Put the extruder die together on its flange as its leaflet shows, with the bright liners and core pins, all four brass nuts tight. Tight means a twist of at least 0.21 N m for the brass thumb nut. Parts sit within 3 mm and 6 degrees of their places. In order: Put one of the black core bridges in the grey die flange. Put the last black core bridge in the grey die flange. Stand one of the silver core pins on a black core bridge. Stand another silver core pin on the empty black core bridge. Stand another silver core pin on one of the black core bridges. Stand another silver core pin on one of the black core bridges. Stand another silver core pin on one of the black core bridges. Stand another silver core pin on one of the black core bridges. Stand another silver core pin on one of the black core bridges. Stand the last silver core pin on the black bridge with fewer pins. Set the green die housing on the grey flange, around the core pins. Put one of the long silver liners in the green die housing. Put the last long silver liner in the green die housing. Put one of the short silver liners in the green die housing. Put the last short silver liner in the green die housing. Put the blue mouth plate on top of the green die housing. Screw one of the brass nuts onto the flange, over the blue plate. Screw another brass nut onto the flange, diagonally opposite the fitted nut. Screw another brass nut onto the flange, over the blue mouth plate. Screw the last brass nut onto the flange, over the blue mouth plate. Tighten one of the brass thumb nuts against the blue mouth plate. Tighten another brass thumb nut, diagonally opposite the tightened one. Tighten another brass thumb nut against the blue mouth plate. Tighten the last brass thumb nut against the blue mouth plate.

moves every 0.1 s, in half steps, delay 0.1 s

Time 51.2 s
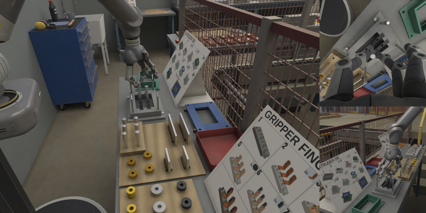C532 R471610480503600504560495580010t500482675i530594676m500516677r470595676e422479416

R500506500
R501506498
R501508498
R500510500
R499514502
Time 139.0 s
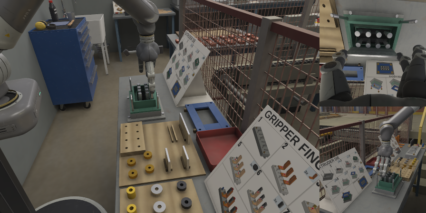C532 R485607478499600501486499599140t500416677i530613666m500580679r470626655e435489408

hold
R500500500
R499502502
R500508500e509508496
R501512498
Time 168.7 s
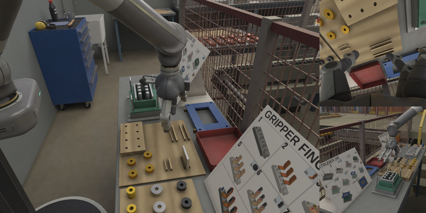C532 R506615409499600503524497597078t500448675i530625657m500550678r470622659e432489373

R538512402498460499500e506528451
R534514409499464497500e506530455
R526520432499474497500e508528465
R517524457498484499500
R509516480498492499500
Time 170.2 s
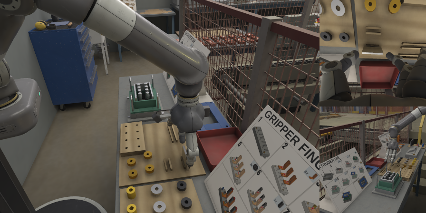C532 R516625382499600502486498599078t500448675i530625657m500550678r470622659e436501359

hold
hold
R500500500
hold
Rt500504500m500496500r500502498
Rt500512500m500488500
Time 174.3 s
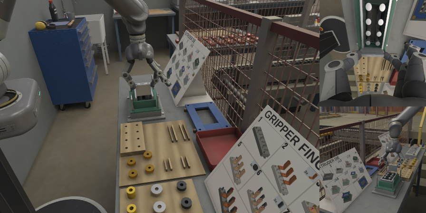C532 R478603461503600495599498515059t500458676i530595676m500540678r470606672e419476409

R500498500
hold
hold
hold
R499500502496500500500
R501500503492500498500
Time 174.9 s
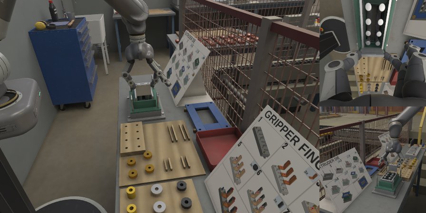C532 R478603460503600495599498514059t500458676i530595676m500540678r470606672e419476409

R501502503
R500502500
R498506499
R500510500
R499514502
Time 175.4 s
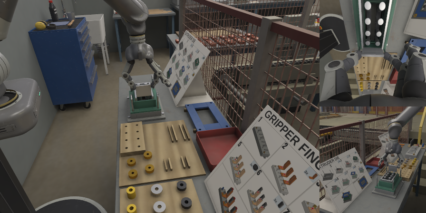C532 R478604461504600492599498514059t500458676i530595676m500540678r470606672e419476411

R500518500
R499520497
R499520497
R501518498e515510497
R501516498
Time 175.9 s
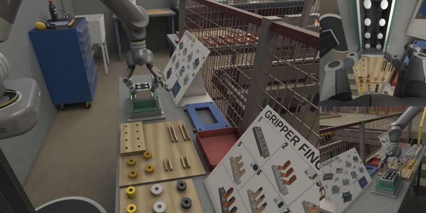C532 R478610461504600492599498514059t500458676i530595676m500540678r470606672e422478412

R500514496
R498510499
hold
R500500500
hold
hold
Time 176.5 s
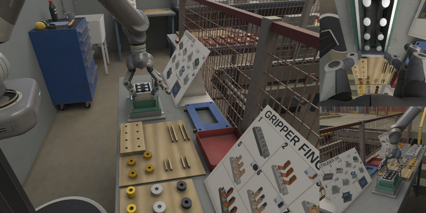C532 R478613460504600492599498514059t500458676i530595676m500540678r470606672e424480411

R500500500t500514498m500478497r500501499
Rt500500504i500499501m500495502r500497502
Rt500475506i500497501m500518505r500497501
Rt500458502i500496502m500541502r500493503
Rt500458497m500546499r500488504
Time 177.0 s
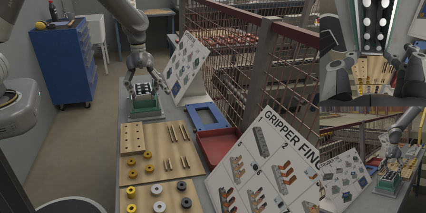C532 R478612460504600492599497514080t500445681i530593677m500548682r470601674e424479411

Rt500470495m500531495
Rt500487496m500515496
Rt500493498
Rt500496498
R503486499t500500499i500499500r500499500
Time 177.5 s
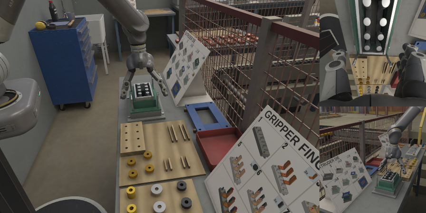C532 R478613460504600492599498514152t500408677i530591678m500590678r470590678e424480411

R505462498t500506502i500497501m500497501r500497501
R521446495t500502499i500497500m500497500r500497500
R544444490502500501500t500503501i500498501m500498501r500497501
R570464486t500510504i500494502m500495502r500494502
R590492481504500502500t500499500i500501500m500501500r500499500
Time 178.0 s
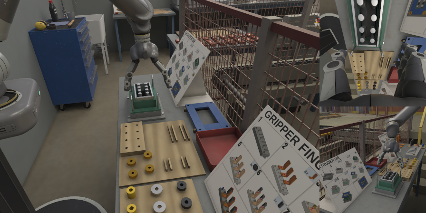C532 R485602459504600493599497515152t500412677i530587679m500588679r470586679e422478409

R599514482504500502500t500506502i500497501m500497501r500497501
R602520481504502502500t500512502i500494501m500494501r500494501
R600522480504502500500t500518504i500491502m500491502r500492502
R600522480r500493502
R600522480503500499500t500489496i500506498m500506498r500505498e557566495
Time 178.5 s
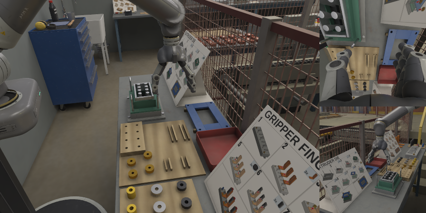C532 R512605454501600496599499514128t500428682i530579681m500579681r470578681e437490408

R599522482504500500500t500483494i500507497m500507497r500508497
R597528481505500498500m500506497r500508497
R593536481504500497500
R578550486
R558566491503500499500
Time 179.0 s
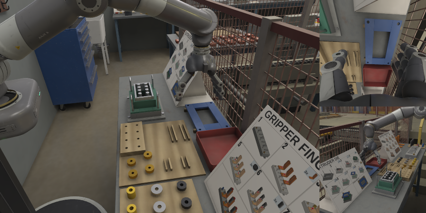C532 R539613448500600499599500514148t500414677i530585679m500585678r470585678e452511409

R535566494
R516556495
R504536500
R499516502
hold
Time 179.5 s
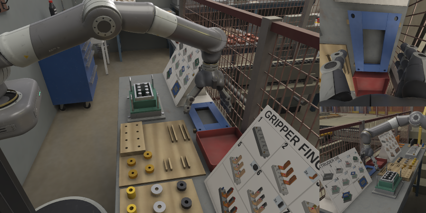C532 R545628447500600500599500514149t500413676i530585678m500585678r470585678e459527411

R500498500
hold
R500500500
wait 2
R500520500
R500538500
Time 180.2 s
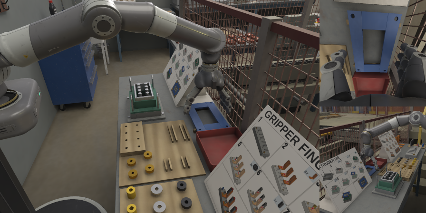C532 R545628447501600500599499514149t500413676i530585678m500585678r470585678e459526411

R500542500
R502528501
R500514500
R500504500
hold
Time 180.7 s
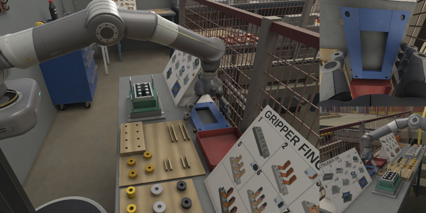C532 R545636447500600500599500514149t500413676i530585678m500585678r470585678e460531411

hold
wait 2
Rt500509500i500492500m500492500r500492500
Rt500512500i500489500m500488500r500488500
Rt500511500i500489500m500489500r500489500
Rt500507500i500502500m500501500r500501500
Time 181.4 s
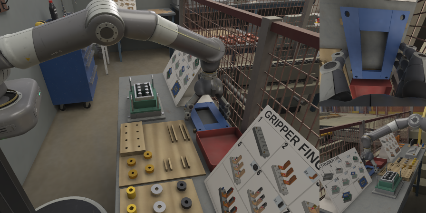C532 R545636447501600500599499514135t500420676i530578679m500578679r470578678e460531411

Rt500504503i500499501m500499501r500498501
Rt500513504i500493502m500493502r500493502
Rt500520504i500488502m500487502r500487502
Rr500488502
Rt500522502i500488501m500487501r500486501
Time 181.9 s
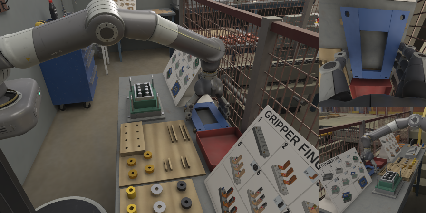C532 R545636447500600500599500514131t500422677i530576679m500576679r470576679e460531411

Ri500488501
hold
Rr500487502
R500500500499500497500
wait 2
R500474500
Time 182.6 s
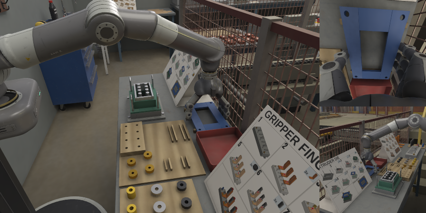C532 R545636447501600500599500514130t500422677i530576678m500575678r470575678e460531411

R496448500
R489426499e485448482
R477418496e481440480
R463420493
R445426492
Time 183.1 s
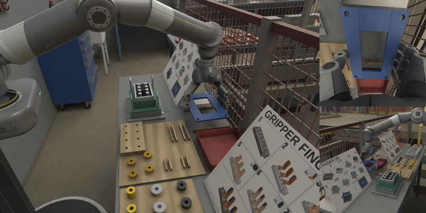C532 R542621447502600500599498514130t500422677i530575678m500575678r470575678e457521409

R428438490
R415450488
R407462487
R403470490
R403474501
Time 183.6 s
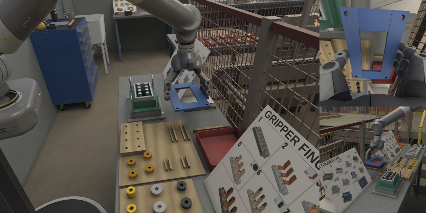C532 R520607444502600500599498514130t500422677i530575678m500575678r470575678e443496402

R403476518
R411478538
R420482554e465470513
R427486570
R433488575
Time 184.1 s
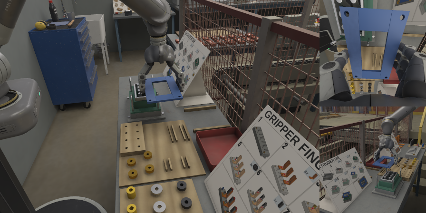C532 R496602453502600500599498514130t500422677i530575678m500575678r470575678e428482402

R434488578
R435490576
R444500568
R454512555
R472524535
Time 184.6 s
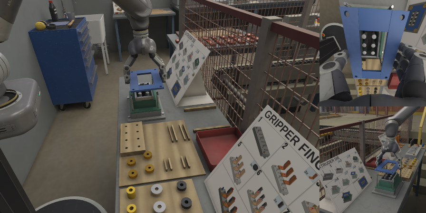C532 R479601473502600499599498513130t500422677i530575678m500575678r470575678e422478411

R486530517502498501500
R494520506
hold
hold
R499496497
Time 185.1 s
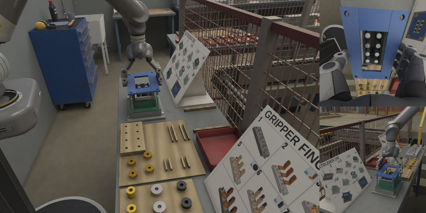C532 R476607477501600500599499514130t500422677i530575678m500575678r470575678e424480414

hold
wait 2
R500498500
R502500501499502502500
hold
R500502500
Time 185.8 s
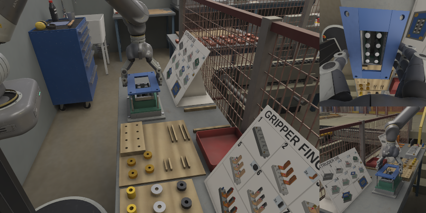C532 R476607477501600500599500514130t500422677i530575678m500575678r470575678e425481414

R500504500
R500508500
R500516500
R498522499
R498520499
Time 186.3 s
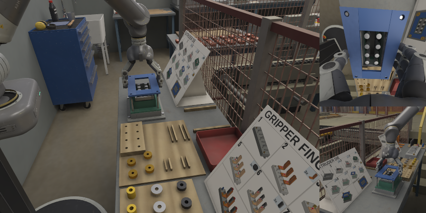C532 R477610477500600499599500513130t500422677i530575678m500575678r470575678e426482415

R499514502
R500510500
R500510500
hold
hold
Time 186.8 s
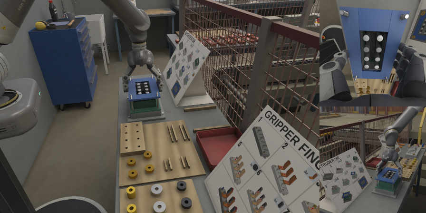C532 R477614477500600500599500513130t500422677i530575678m500575678r470575678e428484416

R499496497501500498500
hold
hold
R500500500t500516503i500492502m500490502r500490502
Rt500505501i500497501m500497501r500497501
Rt500499500i500501500m500501500r500501500
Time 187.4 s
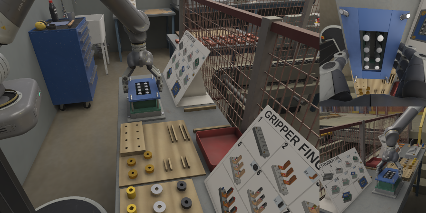C532 R476615477501600500599499514130t500422677i530575678m500575678r470575678e428484416

Rt500498500i500502500m500502500r500502500
Rt500497500i500503500m500503500r500503500
Rt500497500i500504500m500504500r500504500
R500500500t500494500i500506500m500507500r500507500
Rt500496500m500505500r500505500
Ri500503500
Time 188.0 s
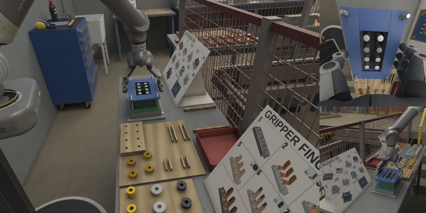C532 R476615477501600500599499514143t500416676i530582678m500582678r470582678e428484416

hold
hold
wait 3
R500474500t500508500i500492500m500491500r500491500e492494489
R499448497t500512500i500488500m500488500r500488500
R501436482i500489500m500488500r500488500
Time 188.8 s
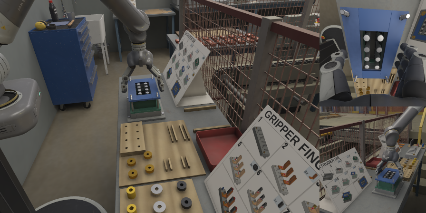C532 R476613477501600500599499513144t500415676i530582678m500582678r470582678e427483415

R502440463t500507500i500489500m500489500r500488500
R506462435t500505500i500489500m500488500r500488500
R510484412499502502500t500505499i500489500m500488500r500488500
R508504402t500507499i500489500m500488500r500488500
R509514400t500508499i500489500m500488500r500488500
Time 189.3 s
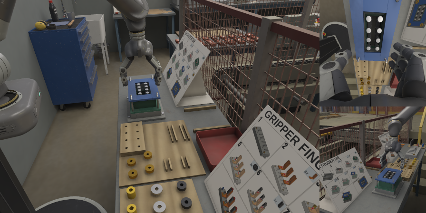C532 R478601463501600500599499513111t500428677i530563678m500562678r470562678e418475407

R508518399t500509500i500489500m500488500r500488500
R510518398t500510500i500488500m500488500r500488500e491494458
R510520398500502500500t500511500i500488500m500488500r500488500e495496459
R509520400t500511500i500488500m500488500r500488500e495496463
R507518401499502502500t500511500i500488500m500488500r500488500e496498466
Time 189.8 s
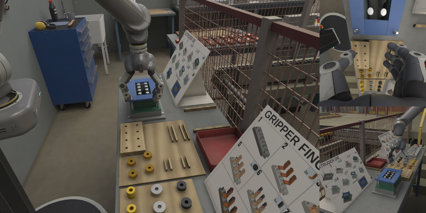C532 R480605435501600500599499512081t500440676i530546678m500544678r470544678e415473396

R508520399t500511500i500489500m500495500r500495500e497502464
R509524400t500512500i500494500m500495500r500495500e501506464
R510528403500502500500t500512500i500496500m500497500e506508464
R507536408t500512500e513512464
R506542414498502499500t500502500i500497500m500498500r500498500e519518462
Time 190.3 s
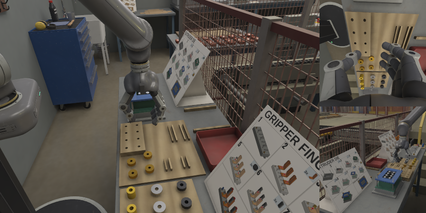C532 R482612408500600501599500511053t500456676i530533678m500533678r470533678e415474385

R506552428t500507498i500495499m500495499r500495499e526522466
R506558444t500502500i500499500m500499500r500499500
R504554468t500508498i500498499m500497499r500497499
R502544485t500502500i500502500m500502500r500502500
R500524496t500502500
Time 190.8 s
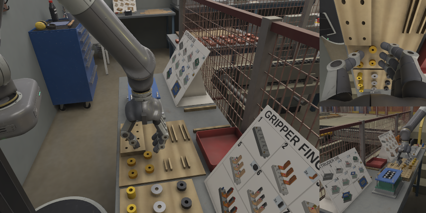C532 R484626391500600500599500510042t500464675i530529678m500529678r470529678e422480377

Rt500500501
hold
R497500501
hold
R500500500
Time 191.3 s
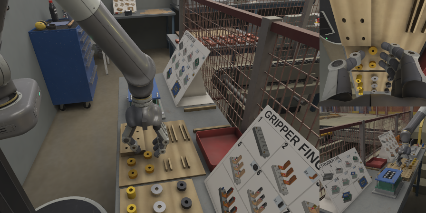C532 R484629390500600500599500510042t500466676i530531678m500531678r470531678e424482376

hold
hold
R500516500
R500530500
R502530501
R502522501500500500500
